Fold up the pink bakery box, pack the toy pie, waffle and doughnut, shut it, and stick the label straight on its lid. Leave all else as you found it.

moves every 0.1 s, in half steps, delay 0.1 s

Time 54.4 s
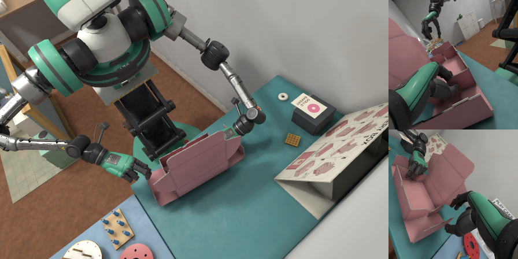C555 R420683336532594488588466465047t515515624i524578626m506578625r490541565l479539559e301635360 L484715374462593500583534544000t519458622i525448626m506447626r490458556l478458550e493667457

R474492482559574487500
R484508481559574491500
R491520483560574495500
R493526485558574497500e523572490
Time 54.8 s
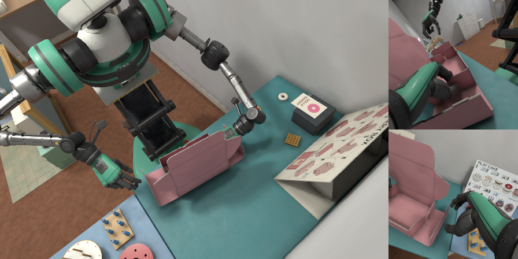C555 R415682333539591510551487415047t515515624i524578626m506578625r490541565l479539559e300628361 L484715374462593499583534544000t519458622i525448626m506447626r490458556l478458550e493667457

R495530486558574497500
R495530486558574497500
R495530488560574499500
R495530488560572499500
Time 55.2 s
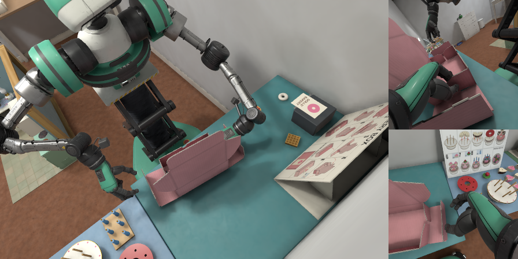C555 R414688330551583523499527404047t515515624i524578626m506578625r490541565l479539560e305643359 L484715374462593499583534544000t519458622i525448626m506447626r490458556l478458550e494668457

R495530488560572497500
R495530490560572497500
R495530490558572499500
R495528490554568500500
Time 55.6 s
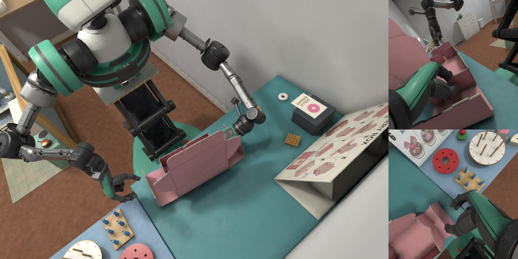C555 R413693328566571525455564438047t515515624i524578626m506578625r490541565l479539560e312654358 L484715374462593499583534544000t519458622i525448626m506447626r490458556l478458550e494668457

R498518494534544499500
hold
hold
hold
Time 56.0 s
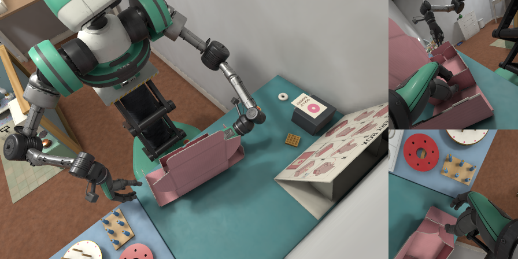C555 R413696327572566521442574466047t515515624i524578626m506578625r490541565l479539560e316659359 L484715374462593499583534544000t519458622i525448626m506447626r490458556l478458550e494668457

hold
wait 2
R500500502
hold
R502500500
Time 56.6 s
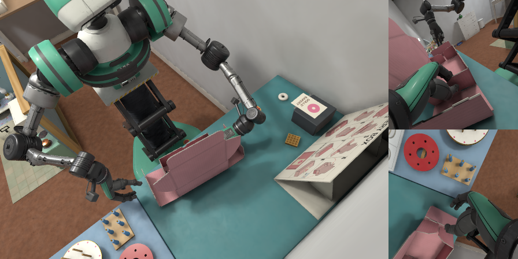C555 R413696327572566521442574465047t515515624i524578626m506578625r490541565l479539560e316659359 L484715374462593499583534544000t519458622i525448626m506447626r490458556l478458550e494668457

R502500498
Rt499493500i497500500m498500500
Rt497482501
Rt496478499
Rt496475496
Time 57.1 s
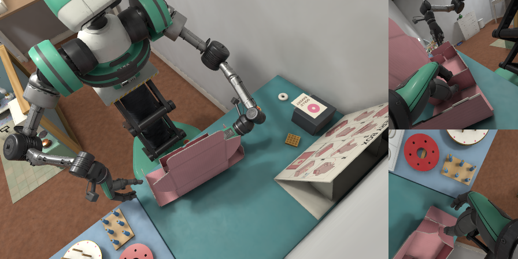C555 R413696327572566521442574465059t512503626i521578626m504578625r490541565l479539560e316659359 L484715374462593499583534544000t519458622i525448626m506447626r490458556l478458550e494668457

Rt497476492
hold
hold
hold
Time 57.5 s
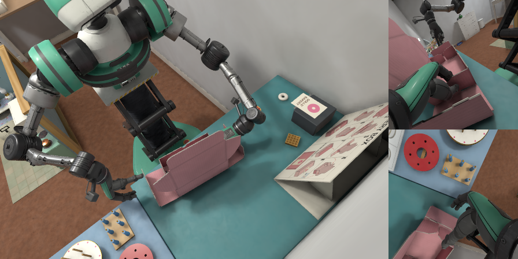C555 R413696327572566521442574465083t509479619i521578626m504578625r490541565l479539560e316659359 L484715374462593499583534544000t519458622i525448626m506447626r490458556l478458550e494668457

hold
hold
R517532507501496510500 L496522504
R531566513501490518500 L496526504
R537580515502488522500
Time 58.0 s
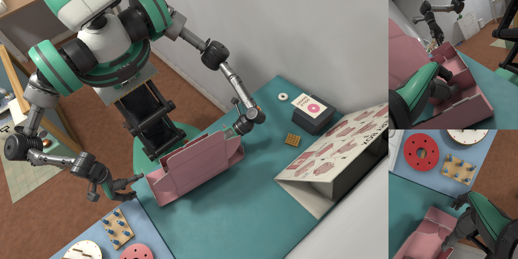C555 R414699328570568522441573465086t509477618i521578626m504578625r490541565l479539560e318661358 L484715374462593499583534544000t519458622i525448626m506447626r490458556l478458550e494668457

R536576517500490522500
R534556517499494514500
R531536515
R529520514e522508500
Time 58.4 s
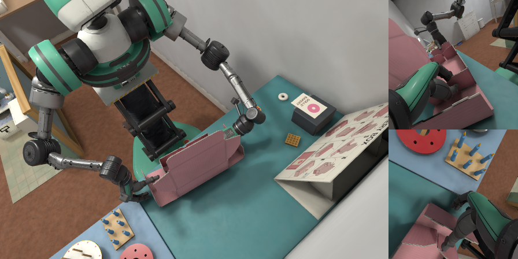C555 R420714332559576527434564461086t509476618i521578626m504578625r490541565l479539560e330668358 L484715374463593499583534544000t519458622i525448626m506447626r490458556l478458550e494668457

R527506514e518504499
R519496510502502496500t500499499m500502501
R508484505501504490500m500503501
R504474502501506486500m500502501
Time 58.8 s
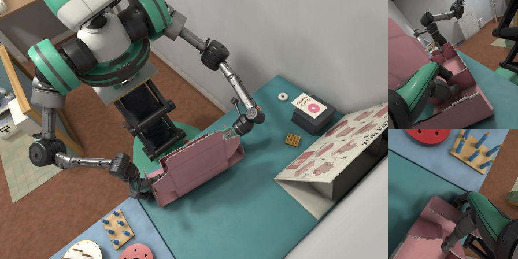C555 R425716335559576527434565461086t509476617i521578626m504578625r490541565l479539560e334670358 L484715374463593499583534544000t519458622i525448626m506447626r490458556l478458550e493667457

R504468504501508484500t500501500m500499500r500499501
R508468505501508484500t500501501
R515470509501508484500
R521472510499506488500i500498499
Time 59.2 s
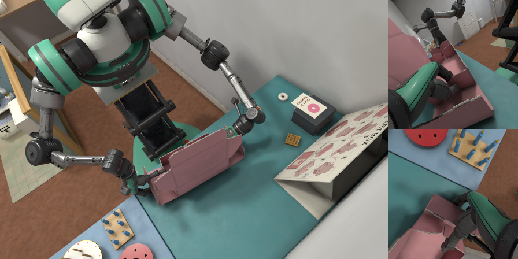C555 R427709336568569523440572464087t509476617i521579626m504578626r490540566l479539560e330669359 L484715374463593498583534544000t519458622i525448626m506447627r490458556l478458550e493668458

R525478514497506492500i500496499
R527482516498506494500t500499499i501495498m500499499
R532488519496508494500i500493499 L494524502
R534494521496508494500i500489499m500494498
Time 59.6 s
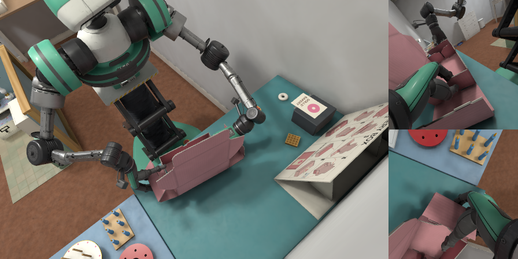C555 R431704338574565519443575466089t509477618i521581625m504581626r490539566l479539560e330670359 L484715374462593498583535544000t518458622i525448626m506447627r490458556l478458550e493668457

R536498521496506496500i500487500m500490498r500501501
R532500517494504499500i499490500m500490498
R527502516494504500500i499496501m500494499
R523502514496504502500i498504501m499498501
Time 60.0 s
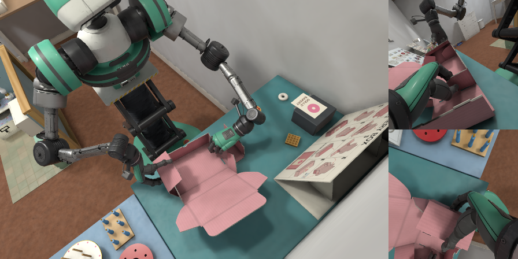C555 R437702342576564513443575466081t509476617i521570625m504574624r490540566l479539560e335673360 L484716374462592499583534544000t518458622i525448626m506447627r490458556l478458550e493668457

R521502510496504502500i500509501m499503503
R517502509496502502500m499506503 L496520504500500500500
R513504509498500502500m499506503
R511504507m500501501
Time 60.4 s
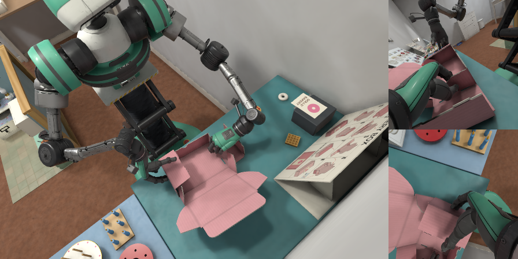C555 R440702343575566508440572465087t509476617i520576626m504581626r490540566l479539560e339674360 L483716374462593500583534544000t518458622i525448626m506447627r490458556l478458550e493667457

Rm500495499 L498520504
Rm500491498
Ri500500499
Rt500497498
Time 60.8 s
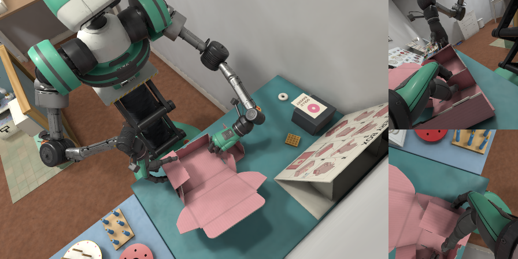C555 R440702344574567508440571464089t509476617i521578626m504583626r490540566l479539560e340674360 L484716374463593500583533545000t518458622i525448626m506447627r490458556l478458550e493667457

Rt501505503
Rt502516507
Rt503519507
Rt504525506
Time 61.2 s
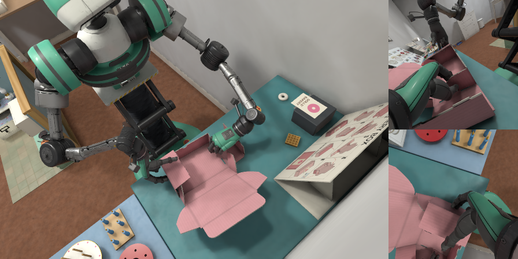C555 R440702344574567508440571464084t510480620i521578625m504582626r490540566l479539560e340674360 L484716374463593500583534544000t518458622i525448626m506447627r490458556l478458550e493667457

Rt503521503
Rt503520501
Rt502514499
Rt501508499
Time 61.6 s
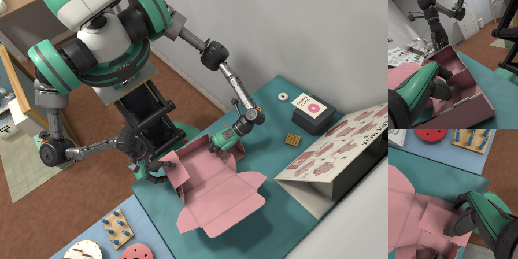C555 R440702344574567508440571464057t514508626i521578625m504582626r490540566l479539560e340674360 L484716374463593500583534544000t518458622i525448626m506447627r490458556l478458550e493667457

hold
hold
hold
R508504503495500508500t500504500i503497501m502499500 Lt502470484i493521490m498519487r500499500
R508506505490500519500 Lt502472486i493520491m499518488
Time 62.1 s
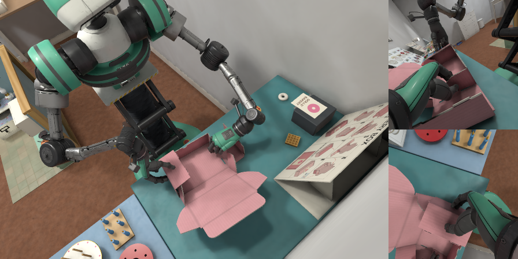C555 R440702344574567508439571464049t515516625i521578625m504582626r490540566l479539560e340674360 L484716374463593500583534544000t518458622i525448626m506447627r490458556l478458550e493667457

R510508505486500527500t500499500i502496501 Lt501474487i494519491m498517489
R510510503483500532500t499500500i501499500e557492483 Lt501475489i494518492m498516490
R510510503481500534500t500506499i500496499m500496499r500500499l500500499e559490485 Lt501476489
R510510503481500534500t500508499r500501498l500501498e559490491 Lm497515490
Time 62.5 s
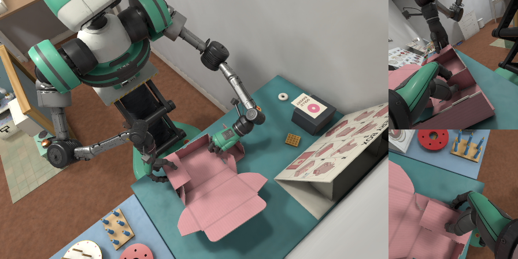C555 R441704345559581499427553456046t515517625i524576626m506581626r490540566l479539560e350673358 L484716374463593500583534544000t518458622i525447626m508447626r490457556l478458550e493668457

R510510505481500534500t500508499i499495499m500496499e559474483 Lt500477490m497515491
R510510505481500534500r500501498l501500498e557438459 Li494518492
R508512503483500534500r500500498e558414449 Lm496514492
R504514500485500531500e557418461 Li495517493
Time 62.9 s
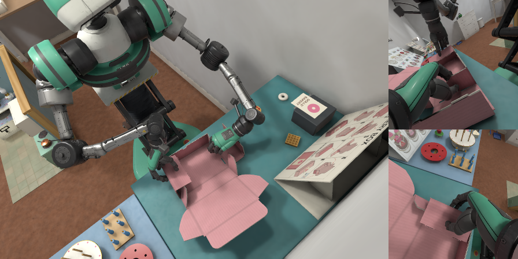C555 R442705345540591487418529451039t516523624i524576626m506578625r490541564l479539557e362666353 L483716374463593500583533545000t518458622i524447626m506447626r490457556l478458550e493668457

R502516496490500523500t499504499i500494499m500497499l500500499e541450481 Lt501478490m499515491
R499520492495500514500t499506499i500493499e522480494
Rt499508499m500497500r499500499l500501499
Rt499510499i499493499
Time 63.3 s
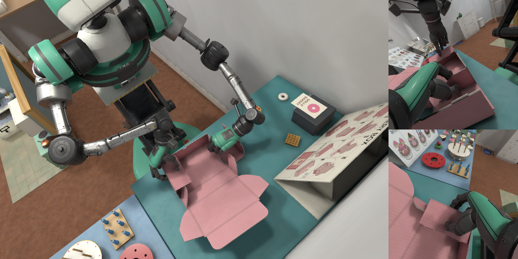C555 R442705345530594481416517449039t517521623i524574625m506576624r490541563l479539556e369654347 L484716374463593500583533545000t518459622i526447626m509447626r490457556l478458551e493668457

Rt499512499m500497500r500501498
Rt499513498i499493499m500497499l500500499
Rt500515498i500492499m500496499 L498518504
R501516494t500516497i500491498r500500499l500500499 L498514504
R503512492499498506500t500517497m500495499 L499510506
R507510487497496506500t500518496i499490498r500500499l500501499 L499508506498496504500
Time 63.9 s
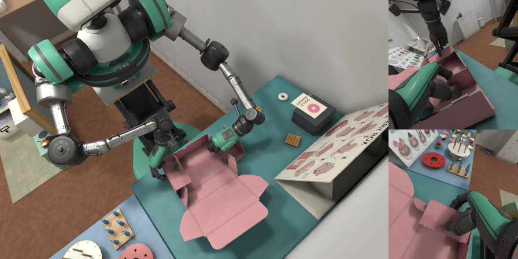C555 R442705345530594482416517449038t517521624i524573625m506575624r490541560l478540555e369654347 L484716374463593500583533545000t518459622i526447626m509447626r490457556l478458551e493668457

R509508483497492506500t500519496m500494499r500501498 L499508506498490504500
R512508479497490506500t501521495i499489498l501500499e508486497 L498508504498488504500
R514508477496488504500t501522495i499488498m500493498 L498508504498488504500
R514510477498486504500t501523495m500492498l500500499 L498508504498486504500
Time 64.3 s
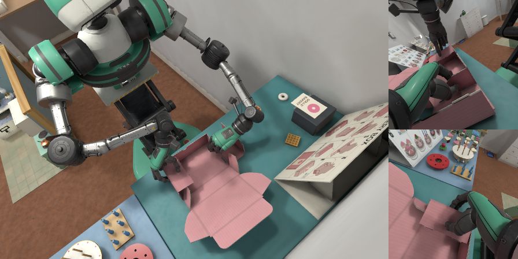C555 R444704343530594483418516444037t516521624i524573625m506574625r490542559l478541554e370652346 L484716374463593498580533550000t519459622i526447626m509447626r490457556l478458551e494669460

R512510477498486504500t501524494i499486497m500491497r499500499 L498508504498486504500
R510510481498490504500t501525493m500490497l500501499 L498508504498490504500
R509510485498492504500t501526492i499485496m500490497 L498508502498492502500
hold
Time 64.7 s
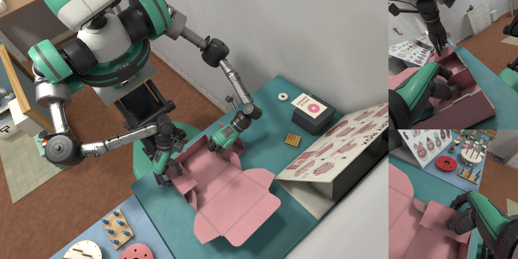C555 R447704339532594486424516437033t517524624i524571626m506573624r490542558l478541553e370650345 L483716374464593495576533557000t519459622i526447626m509447626r490457556l478458551e494670465

Rt501526492i498484496m499489497r500501499l500500499
R500512496496500504500
Rt500526492i498484496m499489497r500501498l500500499
hold
